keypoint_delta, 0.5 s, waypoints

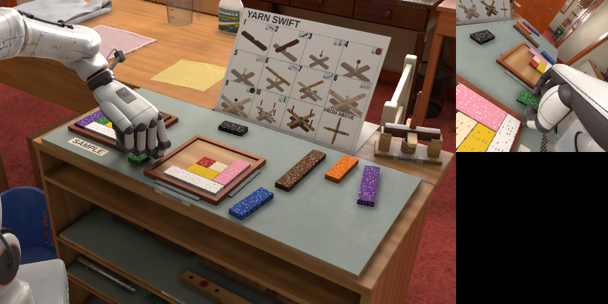R -195 682 1090, 2 100 -2, 86 -3 -50, 15, tips 24 39 155, 25 90 156, 9 62 95, -14 58 86, -30 57 77. Base. Camera 1563, 1 52 85, 100 -1 0

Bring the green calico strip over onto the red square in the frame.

R559456482512500494486501507t501509497i501491497m500502494r499503495l500501496 B500500500
